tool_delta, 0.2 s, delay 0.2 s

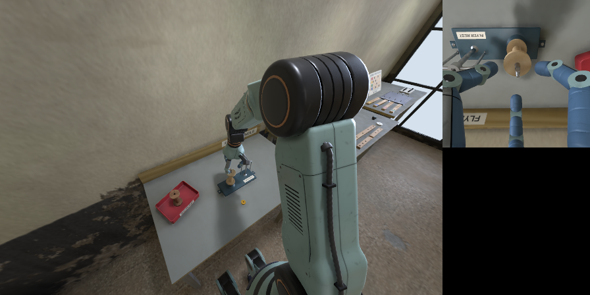R 52 560 468, -2 100 1, -100 -2 -4, 55, tips 0 -35 146, 31 18 146, -31 18 146. Base. Head -32 43. Camera 735, 0 68 73, 100 0 0

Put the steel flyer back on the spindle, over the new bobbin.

R456439479501500500492t500502500i497498501m503498501 B500500500 E500500
